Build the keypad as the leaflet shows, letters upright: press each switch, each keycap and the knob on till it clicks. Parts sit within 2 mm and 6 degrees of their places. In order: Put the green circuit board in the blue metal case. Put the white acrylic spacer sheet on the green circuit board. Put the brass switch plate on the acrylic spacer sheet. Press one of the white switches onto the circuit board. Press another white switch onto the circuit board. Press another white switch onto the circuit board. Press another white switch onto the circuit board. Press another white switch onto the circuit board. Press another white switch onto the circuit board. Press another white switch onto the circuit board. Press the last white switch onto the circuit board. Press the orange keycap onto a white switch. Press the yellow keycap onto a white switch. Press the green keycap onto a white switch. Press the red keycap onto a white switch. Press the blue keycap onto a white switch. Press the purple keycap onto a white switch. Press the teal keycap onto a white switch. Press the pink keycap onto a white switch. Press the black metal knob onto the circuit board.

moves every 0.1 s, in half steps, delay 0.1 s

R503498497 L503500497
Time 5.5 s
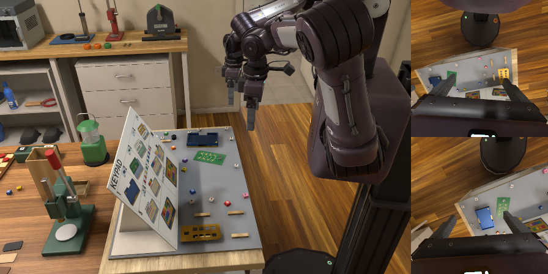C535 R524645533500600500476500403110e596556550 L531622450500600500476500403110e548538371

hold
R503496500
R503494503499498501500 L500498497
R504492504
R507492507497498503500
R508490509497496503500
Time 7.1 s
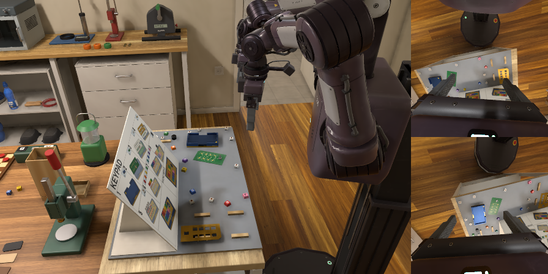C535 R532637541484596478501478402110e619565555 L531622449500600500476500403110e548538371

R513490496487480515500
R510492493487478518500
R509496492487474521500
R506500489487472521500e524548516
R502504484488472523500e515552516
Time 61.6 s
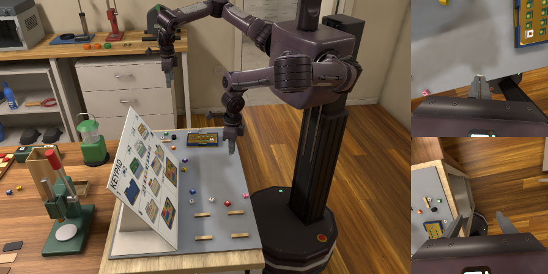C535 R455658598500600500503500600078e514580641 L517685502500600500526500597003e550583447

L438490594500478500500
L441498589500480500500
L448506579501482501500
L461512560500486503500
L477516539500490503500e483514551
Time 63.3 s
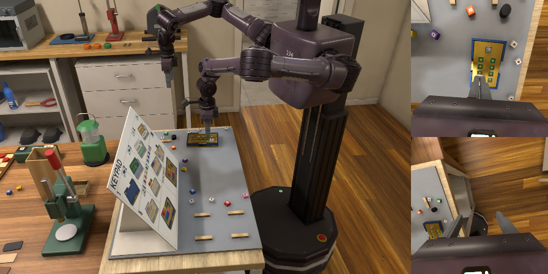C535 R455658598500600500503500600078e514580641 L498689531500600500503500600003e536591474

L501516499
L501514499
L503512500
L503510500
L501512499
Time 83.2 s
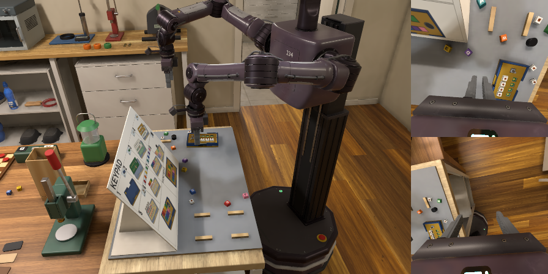C535 R455658598500600500503500600078e514580641 L487684504499600500487500599012e542590456

L496494370499476499500
L496496370499476499500
L494502368500478500500
L496504370500478500500
L497508380500478500500
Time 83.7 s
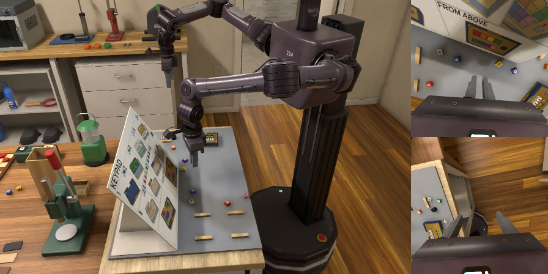C535 R455658598500600500503500600078e515580641 L484684465500600500463500593012e551590442

L497510394500480500500
L498512418499486501500
L499512442499490501500
L502512467
L502508487
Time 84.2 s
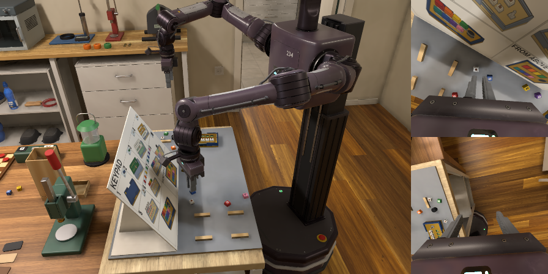C535 R455658598500600500503500600078e515580641 L483687445500600500452500588012e554593438

L501504496
L503500500
hold
hold
hold
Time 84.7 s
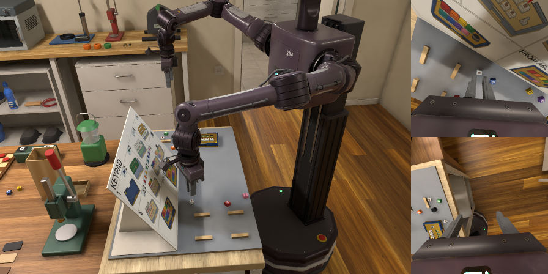C535 R455658598500600500503500600078e515580641 L483688444500600500452500588012e554593438

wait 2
L504516499500498500500
L504534499
L504538499
L503534500
L503522500
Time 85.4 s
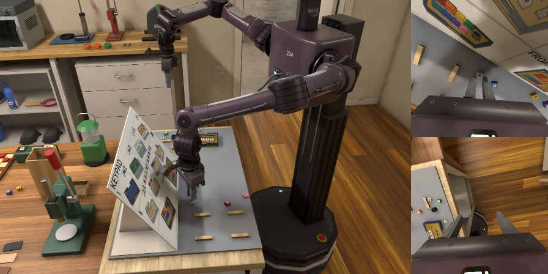C535 R455658598500600500503500600078e515580641 L483695444500600500451500587012e553598438

L506510500
L503500500
hold
L503498500500500500487
hold
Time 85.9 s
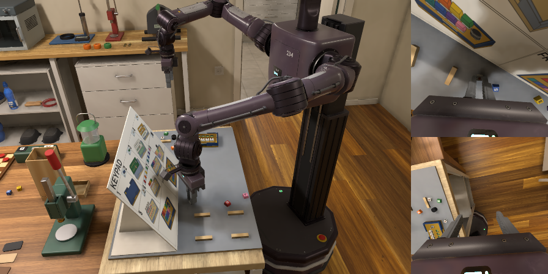C535 R455658598500600500503500600078e515580641 L483697444500600500451500587012e553598439

hold
hold
hold
hold
L503482503
L506466511501502501500e500480503
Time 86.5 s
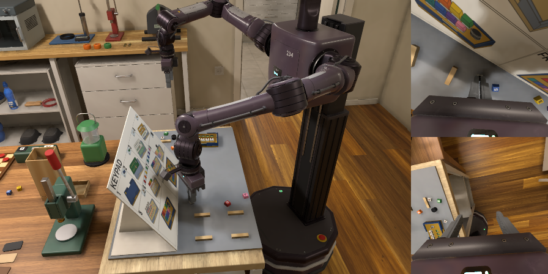C535 R455658598500600500503500600078e515580641 L483697444500600500451500587003e553598438

L512458535500506500500e503472503
L518460564500510500500e499476507
L522466594500516500500e494480511
L526472612500520500500e487484518
L529478620500520500500e480484528
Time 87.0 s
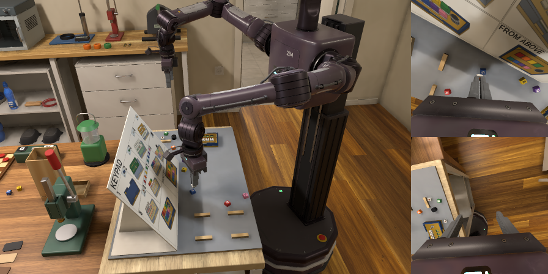C535 R455658598500600500503500600078e515580641 L487687461499600500460500592003e553590439

L527484622501520499500
L527488622501520499500
L529492620501520499500
L529496620500520500500
L529498620500520500500
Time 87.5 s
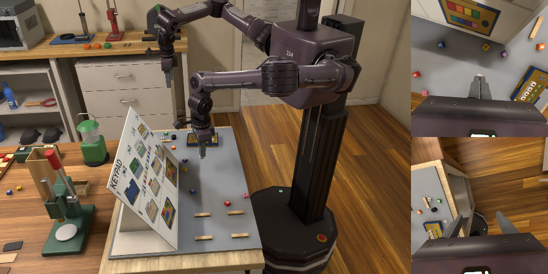C535 R455658598500600500503500600078e515580641 L494683495500600500479500598003e545588451

L527500622501520501500
L527502622501520501500
L527506611501518499500
L523508598501516499500e475506575
L519510577501512501500
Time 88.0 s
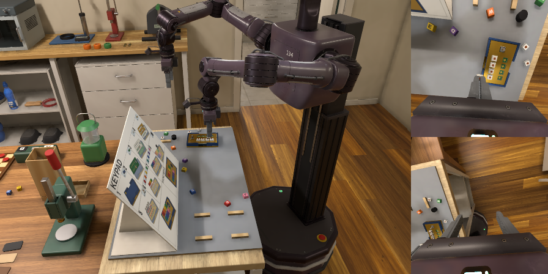C535 R455658598500600500503500600078e514580641 L501685531501600500499500600003e537590471

L514512554501508501500
L508510528
L506506509500502500500
L503502500
hold
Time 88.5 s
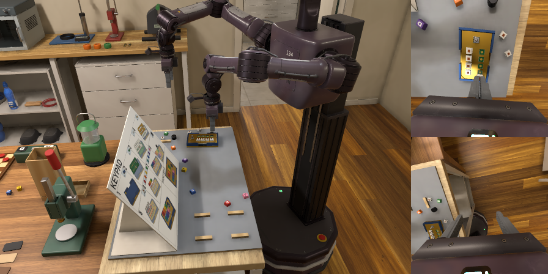C535 R455658598500600500503500600078e514580641 L503687539500600500503500600003e535592477

hold
hold
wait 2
L501510499
L501520499
L501522499
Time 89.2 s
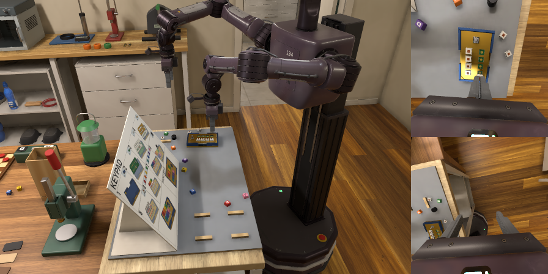C535 R455658598500600500503500600078e514580641 L503689539500600500503500600003e535593477

L503518500
L503514500
L503510500
L501510499
L501512499
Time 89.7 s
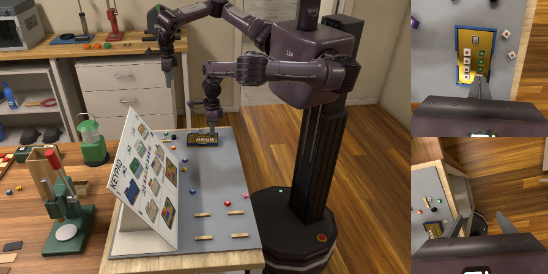C535 R455658598500600500503500600078e514580641 L503693539500600500503500600003e534595478

L503518497
L503522497
L501522499
hold
hold
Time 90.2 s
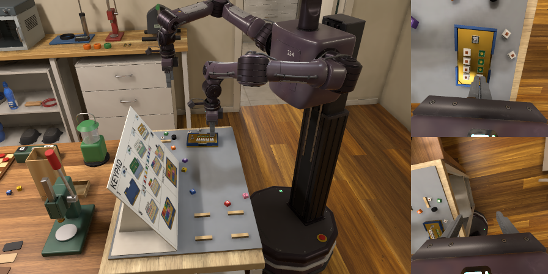C535 R455658598500600500503500600078e514580641 L503693539500600500503500600003e534596478

hold
L503510497500500500510
L503502497500500500507
L503500497
hold
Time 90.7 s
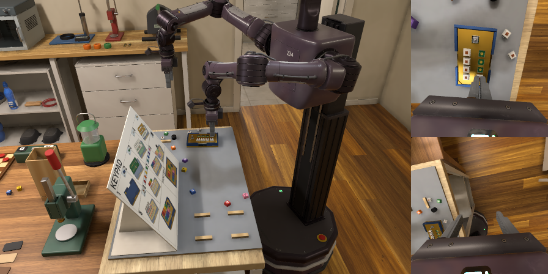C535 R454658598500600500503500600078e514580641 L503693539500600500503500600012e534596478

L504498499
hold
hold
hold
L504482499
L504462499
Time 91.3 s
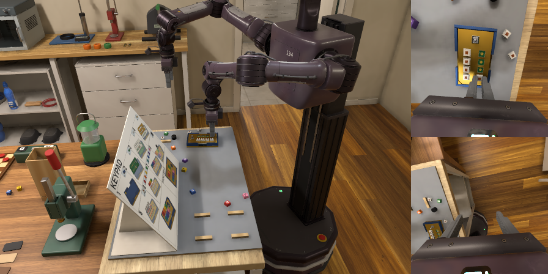C535 R455658598500600500503500600078e514580641 L503693539500600500503500600009e534595478

L501440499e507462499
L503426500e513440504
L503434500e514444506
L503456500
L501478499
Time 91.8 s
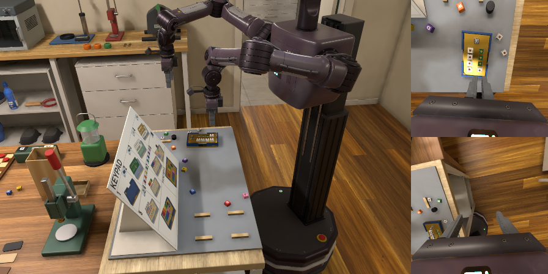C535 R455658598500600500503500600078e514580641 L503676539500600500503500600009e537583477

hold
hold
L504500499
B500501500
B502507497
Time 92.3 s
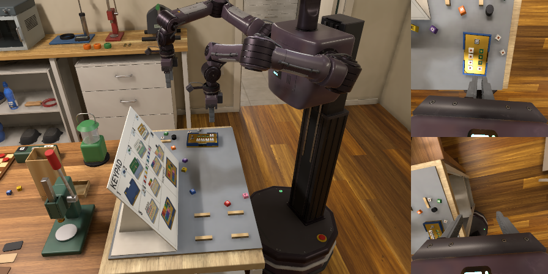C535 R455658598500600500503500600078e515580641 L503675539500600500503500600009e538582477

B506520493
B511533488
B514544485
B516552482
B518555481
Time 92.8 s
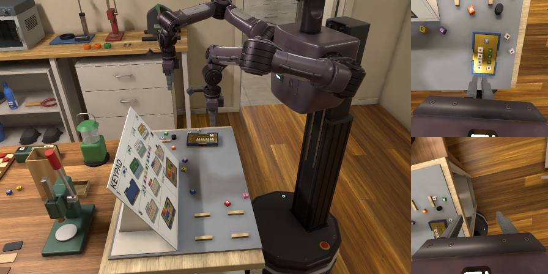C535 R458658587500600500507500600078e520580624 L504675526500600500507500600009e536582459

B518554481
B516549482
B513542485
B509531489
B505518493
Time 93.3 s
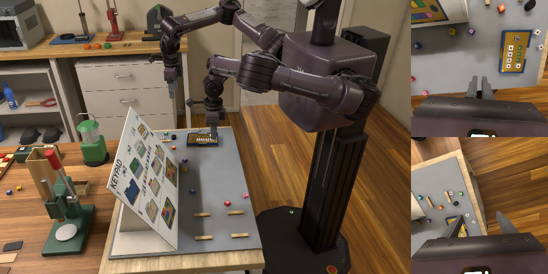C535 R462658568500600500514500599078e527580603 L504676504500600500513500599009e532582438

hold
hold
hold
hold
hold
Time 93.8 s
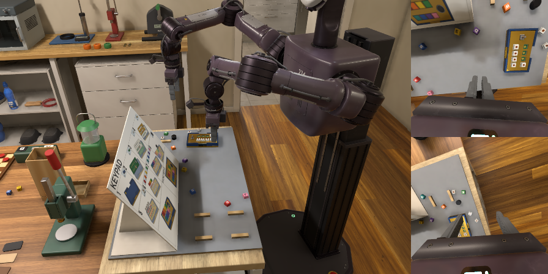C535 R463658568500600500515500599078e527580602 L504675503500600499514501599009e531582437

hold
hold
hold
hold
hold
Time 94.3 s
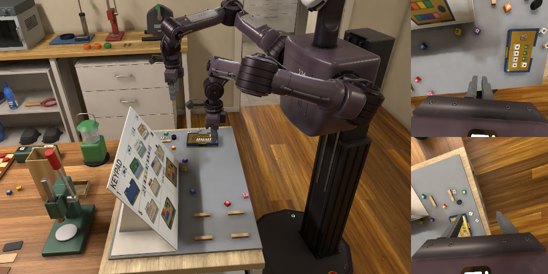C535 R463658567500600500515500599078e527580602 L504676502500600500514500599009e531582437

R497508486 L506496480
R490520473500500500460 L510492459
R479532459500502500460 L515488438500498500500e516470451
R472542446500502500460 L519484420500496500500e525464437
R465552433501504501500 L525478400500496500500e532474413
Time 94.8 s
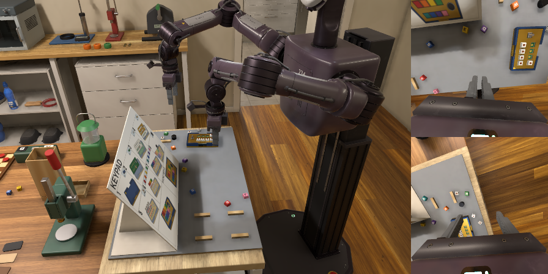C535 R459664560500600500516500599078e520580595 L506674492500600500513500599009e535577425

R460562425500506503500 L527478384500492500500e542482397
R462566430499506501460 L527478379500490500500e552486399
R469566446499506501464 L528476380500490500500e560490402
R483558469e469538463 L529476381499488499500e567494406
R494546486e480540483 L529476381499488499500e576498414
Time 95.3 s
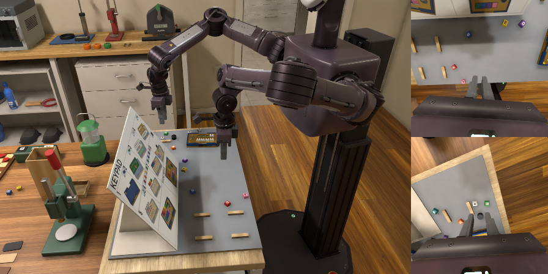C535 R449682543500600500520500598012e508587580 L513668460499600500505500600009e551573396

R499528496 L528476380499488499500e586486427
R501512499 L528476380500488500500e591484439
L528476380500490500500e590500443
L528478380499492499500e585512450
L525480394499494499500
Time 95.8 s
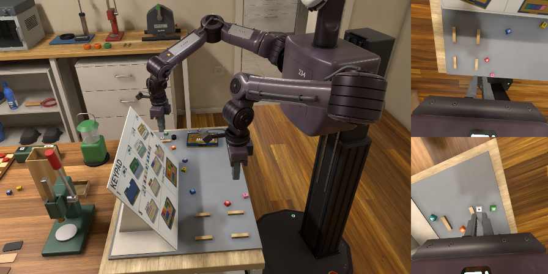C535 R448688542500600500521500598012e507591580 L520661426499600501494499600009e577573378

L519482414
L513488436499498499500
L510492459
L506494480
L503496494
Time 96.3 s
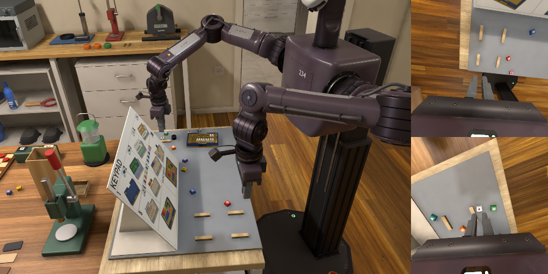C535 R448688542500600500521500598012e507591580 L524658408500600501491499600009e588577373

hold
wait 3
L501500501
hold
hold
hold
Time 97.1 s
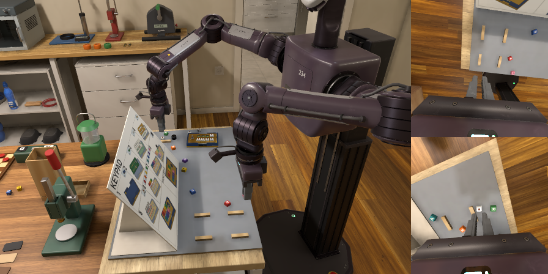C535 R448688542500600500521500598012e507590580 L524658408500600500491500600009e588577373

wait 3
R503516500
R501534499
R501540499e489530489
R501532501e492534494
R503520503500500500500
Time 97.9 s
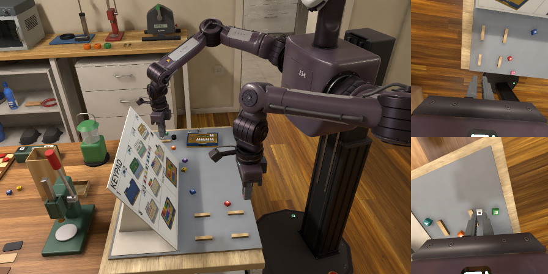C535 R448696542500600500521500598012e506596580 L524658408500600500491500600009e588577373

R503510500 L504498501
hold
hold
R501498501500500500489
hold
hold
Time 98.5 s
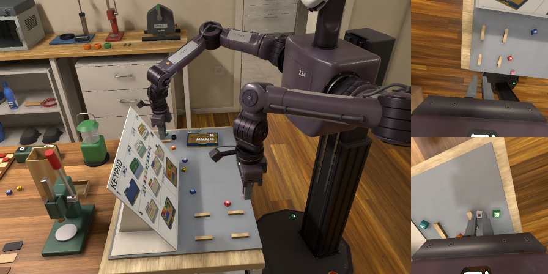C535 R448697542500600500521500598012e505597579 L524658408500600500491500600009e588577373

hold
hold
hold
R503498500
hold
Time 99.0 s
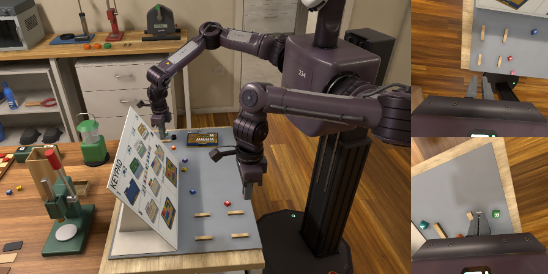C535 R448697542500600500521500598003e505597579 L524658408500600500491500600009e588577373

hold
R503480500
R508462500
R530452499500498500500
R558450499500494500500
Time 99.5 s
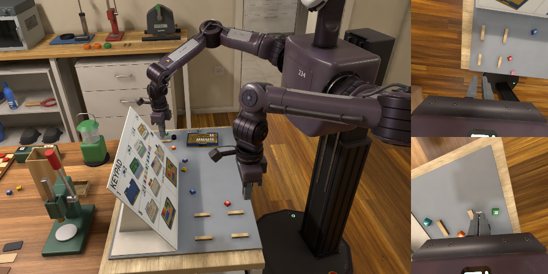C535 R450692542500600500520500598003e507594583 L524658408500600500492500600009e588577373

R588456495500492500500
R612468494501490499500
R620480494501488499500
R620490494499488499500e539502548
R615502494500488497500e531506537
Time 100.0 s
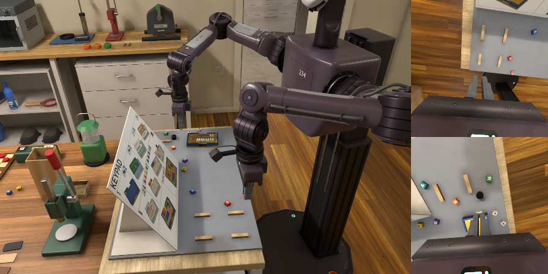C535 R480683540499600500510500599003e519592599 L524658408500600500491500600009e588577373

R603510494500490497500e522510526
R579514495499492499500e517506517
R554516498500494500500e507506507
R530514499
R513510502
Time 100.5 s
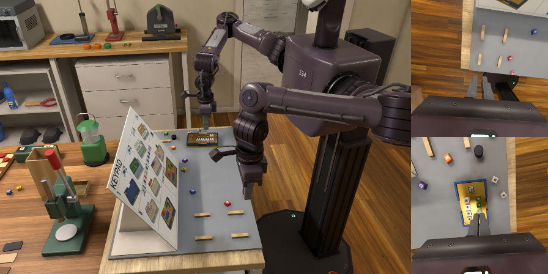C535 R498686539500600500503500600003e523594604 L524658408500600500492500600009e588577373

R504504501
hold
hold
hold
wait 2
R500510500
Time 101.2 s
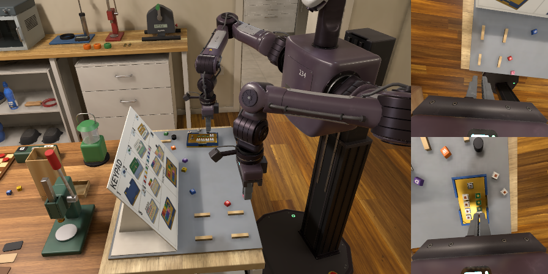C535 R498687539500600500503500600003e523594604 L524658408500600500492500600009e588577373

R497522500
R499522501
R500518500
R501514501
R503510500
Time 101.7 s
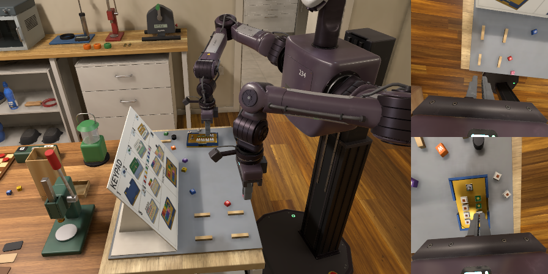C535 R498692539500600500503500600003e522596603 L524658408500600500492500600009e588577373

R503510500
R501514501
R501518501
R503522500
hold
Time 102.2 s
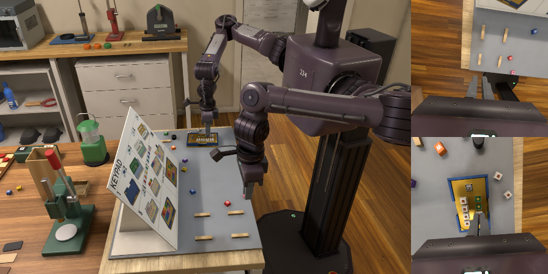C535 R498693539499600501503499600003e522596602 L524658408500600500492500600009e587577373

hold
R503510500499500499510
R501502501499500499507
R503500500
hold
